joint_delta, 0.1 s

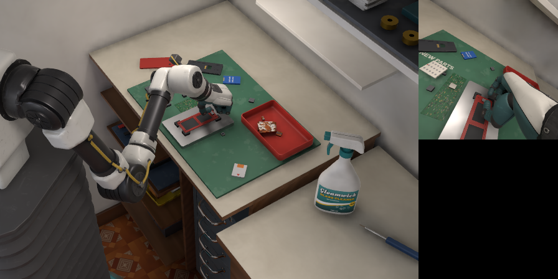R joints 9 14 102 -5 -80 45, 481 -351 927, 6 11 -99, 75 -66 -2, 4, tips 18 33 107, 18 61 108, 7 43 74, -10 41 66, -22 40 59. Torso joints 442. Base. Camera -716 -800 2172, 64 25 -73, 35 -94 -1

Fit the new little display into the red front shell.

R502502505502492499499t500499500i500500500m500500500r500500500l500500500 B500500500
